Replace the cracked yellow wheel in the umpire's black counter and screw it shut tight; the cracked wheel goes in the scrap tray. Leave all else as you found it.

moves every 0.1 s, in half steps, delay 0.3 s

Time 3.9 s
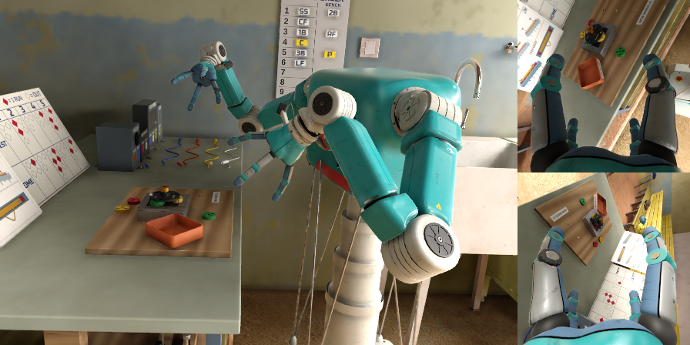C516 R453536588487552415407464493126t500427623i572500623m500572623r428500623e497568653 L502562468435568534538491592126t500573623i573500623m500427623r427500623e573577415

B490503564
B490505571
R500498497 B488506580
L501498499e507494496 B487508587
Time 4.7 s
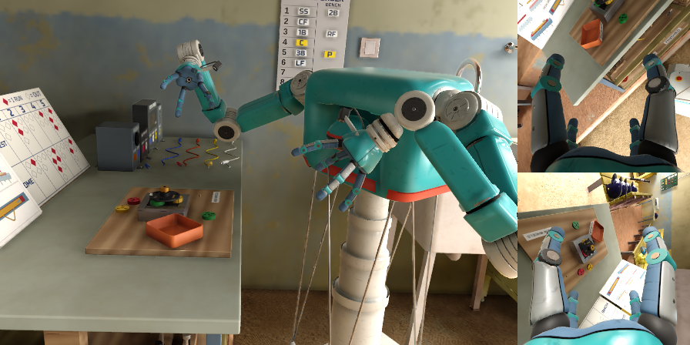C516 R453536550515552416414464463126t500427623i572500623m500572623r428500623e473568625 L539561453427568510506491599126t500573623i573500623m500427623r427500623e624576425

B491517591
B492519584
B492520575
L499498501 B493522563
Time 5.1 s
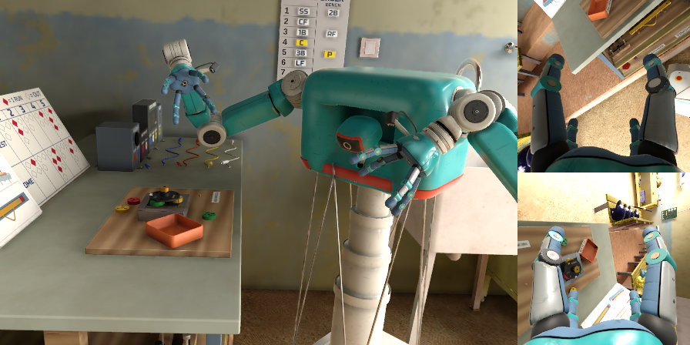C516 R459536524534552421425464445126t500427623i572500623m500572623r428500623e461568602 L565561449427568494483491598126t500573623i573500623m500427623r427500623e654576441

B494524553
R500498500 B496525541
B497527526
R500498503 L499498501
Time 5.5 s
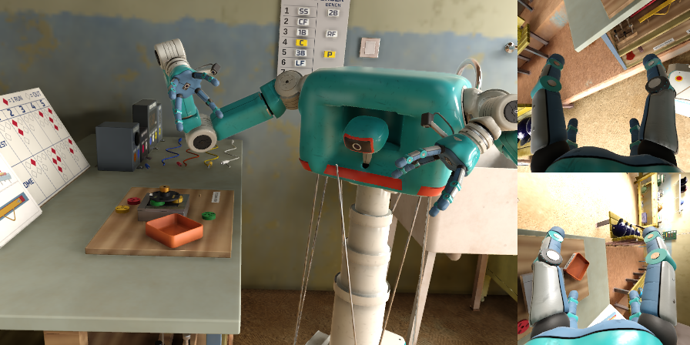C516 R466536506545552428435464433126t500427623i572500623m500572623r428500623e456568584 L582561449428568482468491594126t500573623i573500623m500427623r427500623e672577455

R499498504
hold
L500496503
hold
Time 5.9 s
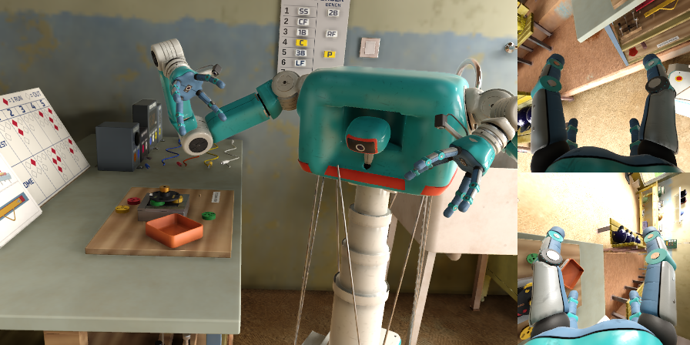C516 R468536501549552430438464430126t500427623i572500623m500572623r428500623e455568577 L587562448429568479464491593126t500573623i573500623m500427623r427500623e676577459

Le493506502
hold
hold
hold
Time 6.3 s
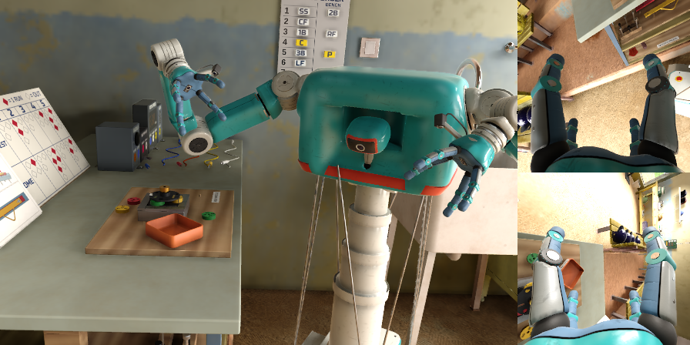C516 R468536501549552430438464430126t500427623i572500623m500572623r428500623e455568578 L586561448429568479464491593126t500573623i573500623m500427623r427500623e675577459

R499500501507504501500t500507500i494500500m500494500r506500500 B500500500
R496502502514510502500t500512500i488500500m500488500r512500500
R490508502521516504500t500511500i489500500m500489500r511500500
R487512505527520506500t500509499i490500499m500490499r510500499e481462520 L503496503
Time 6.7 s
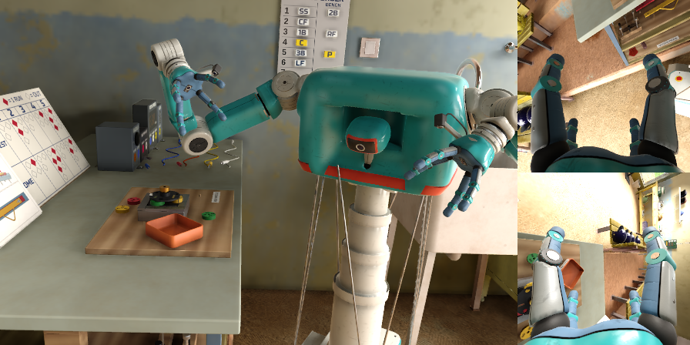C516 R468536501548553430437466430126t500429623i571500624m500571624r429500624e454568578 L586561448429568479464491593126t500573623i573500623m500427623r427500623e675577458

R482518505530522506500t500506499i490500499m500490499r510500499e477450530 L504496501
R475526503530522506500t500505500i489500500m500489500r511500500e481458526 Le508494500
R469536506531522505500t500505500i488500500m500488500r512500500
R466540509531524505500t500506500i488500500m500488500r512500500e489468520
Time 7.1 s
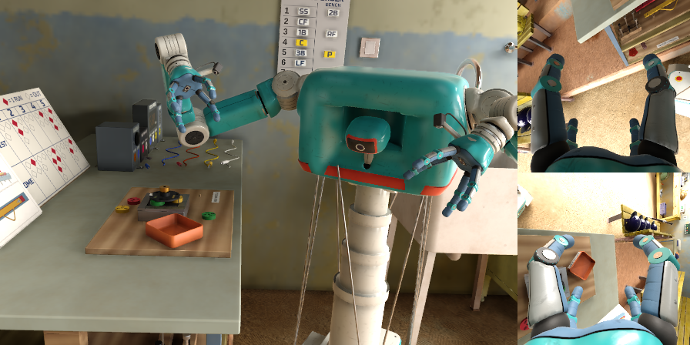C516 R464540502536568436428476435099t500443623i556500623m500556623r444500623e451560582 L586561448429568479464491593126t500573623i573500623m500427623r427500623e675577458

R462546511530524506500t500508500i488500500m500488500r512500500e489462529
R461552512530524506500t500508500i488500500m500488500r512500500e492470520 L500498503
R465554511530522506500t500509500i488500500m500488500r512500500
R469554509530522506500t500509500i493500500m500493500r507500500e496480502 L499498501e492508500
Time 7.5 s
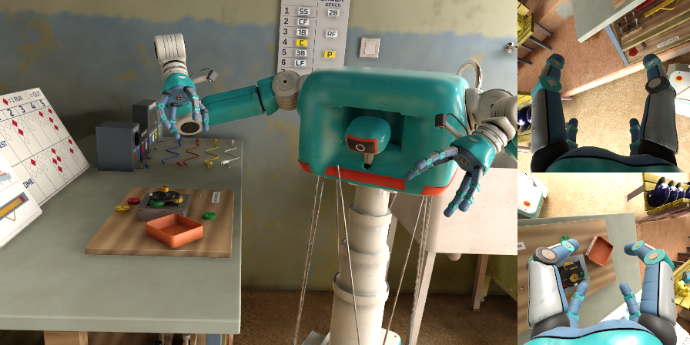C516 R456549503523582448418487444078t500450623i542500623m500542623r458500623e448552586 L587561448429568479464491593126t500573623i573500623m500427623r427500623e676576459

R472554506530524506500t500512500i495500500m500495500r505500500e494472500 L499496501
R478552506530524506500t500512500i496500500m500496500r504500500
R484548502531522505500t500503499i493500498m500493498r507500498e497484477
R490542499531522505500t500512496i478500492m500478492r522500492e495474473
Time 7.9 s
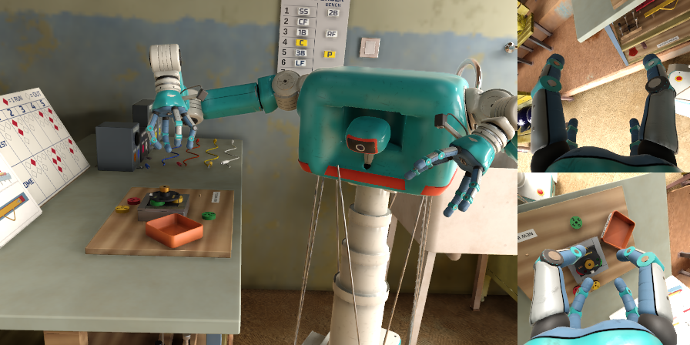C516 R449562505511593465410495457056t500462623i532500623m500532623r468500623e447548587 L587561448429568479464491593126t500573623i573500623m500427623r427500623e675577459

R493532502530522506500t500503499i496500499m500496499r504500499e495466470
R496524502530522506500t500511497i489500496m500489496r511500496e496464469
R497516500523518505500t500498502i511500504m500511504r489500504e499476472
R499508501516512504500e499482480
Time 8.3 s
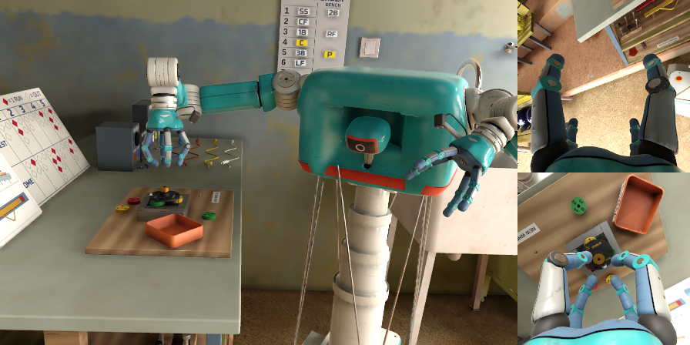C516 R446572506503599486404499472031t500474621i518500619m500518619r482500619e446542582 L587561448430568479464491593126t500573623i573500623m500427623r427500623e675577459

R500502503509506503500e500488489
R501498501
R501498499501500499500
hold
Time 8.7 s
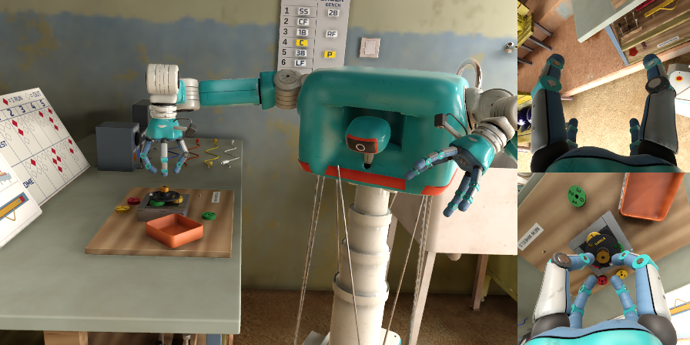C516 R445574506500600499402500482041t500472623i527500623m500527623r473500623e446538577 L587561448430568479464491593126t500573623i573500623m500427623r427500623e675577459

R501498501500500500500
hold
R500496503
hold
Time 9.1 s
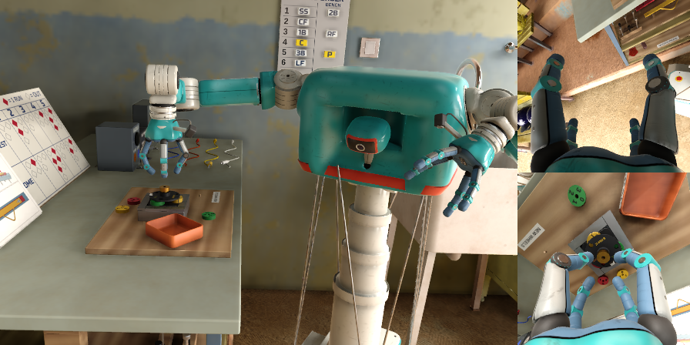C516 R445574506500600500402500482043t500472623i528500623m500528623r472500623e446538577 L587561448430568479464491593126t500573623i573500623m500427623r427500623e675577459

hold
hold
hold
hold
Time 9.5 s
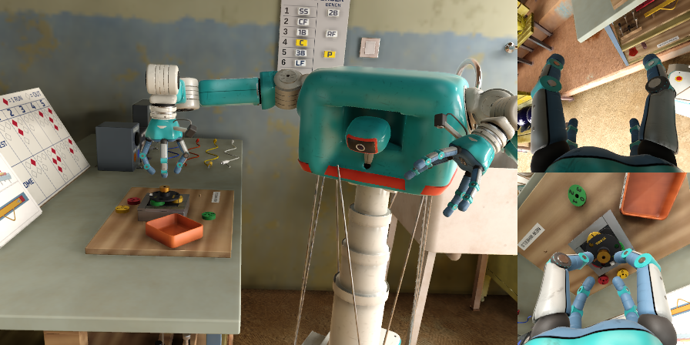C516 R445574506500600500402500482043t500472623i528500623m500528623r472500623e446538577 L587561448429568479464491593126t500573623i573500623m500427623r427500623e675577459

R501496501
hold
hold
R500496503
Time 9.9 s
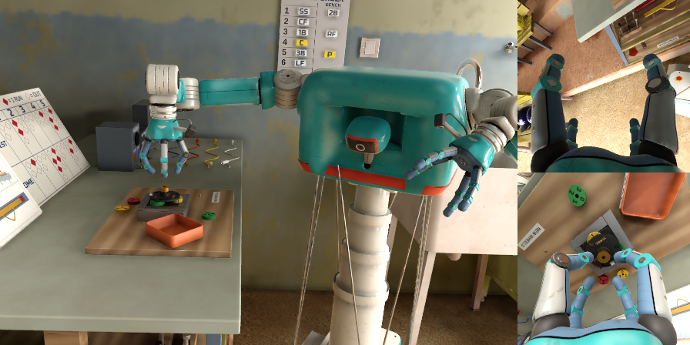C516 R445574506500600500402500482043t500472623i528500623m500528623r472500623e446538577 L587561448429568479464491593126t500573623i573500623m500427623r427500623e675577459

hold
R501498501500502500500t500504500i496500500m500496500r504500500
R501504501500508500500t500504499i494500498m500494498r506500498
R500514500500516500500t500513495i480500492m500480492r520500492
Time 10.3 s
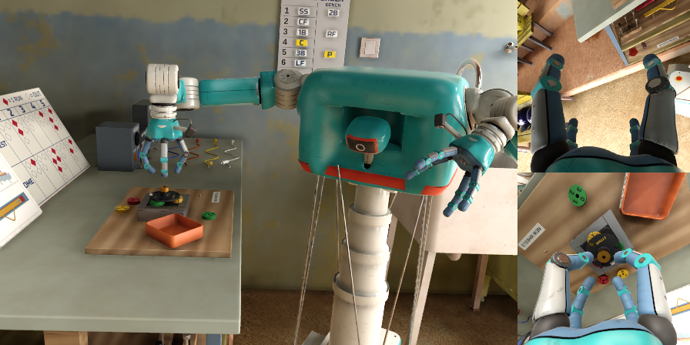C516 R445574506500600500402500482043t500472623i528500623m500528623r472500623e446538577 L587561448429568479464491593126t500573623i573500623m500427623r427500623e675577459

R499526501500526500500t500503499i495500498m500495498r505500498
R500534503500534500500t500508497i488500495m500488495r512500495
R500532503500532500500t500495503i508500504m500508504r492500504e500508506
R501524501500522500500
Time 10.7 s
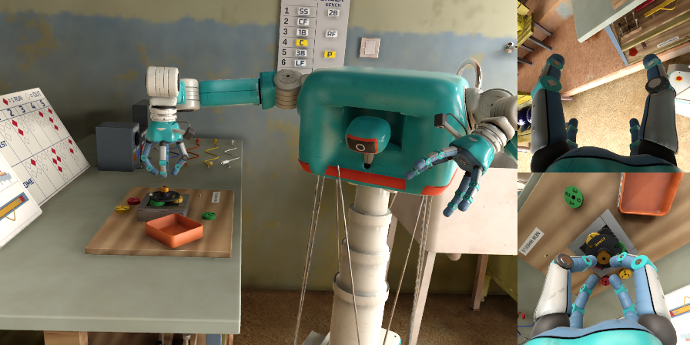C516 R445577506500600500400500493021t500481620i516500619m500516619r484500619e446539577 L587561448429568479464491593126t500573623i573500623m500427623r427500623e675577459

R501516501500512500500
R501512501
hold
R501500501
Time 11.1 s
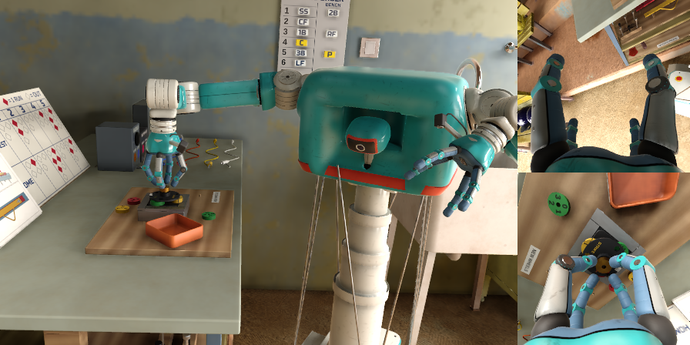C516 R445584506500600500401500511032t500477623i522500622m500522622r478500622e446541578 L587561448429568479464491593126t500573623i573500623m500427623r427500623e675577459

Rm500501500r499500500
Ri501500500
Rt500504500i496500500m500496500r504500500
R500498500t500512500i489500500m500489500r511500500
Ri489500500m500489500r511500500
R500498500t500507497i489500496m500489496r511500496
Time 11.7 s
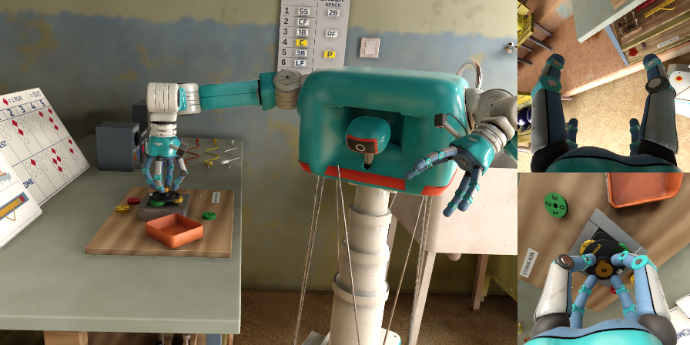C516 R445585506500600500401500511034t500476623i524500623m500524623r476500623e446542578 L587561448429568479464491593126t500573623i573500623m500427623r427500623e675577459

Rt500514490i478500486m500478486r521500486
Rt500523483i468500474m500468474r531500475
R500498500500498500500t500518489i474500482m500475483r525500483
R501496501500492500500m500475483
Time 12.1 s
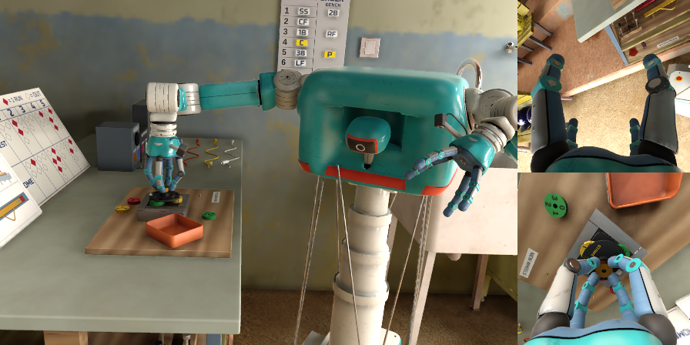C516 R445585506500600500401500511020t500484623i517500623m500517623r484500623e446542578 L587561448429568479464491593126t500573623i573500623m500427623r427500623e675577459

R501496501499482501500t500518489
R500496500499468501500i474500482r525500483
R501496501500454500500
R501496501500438500500
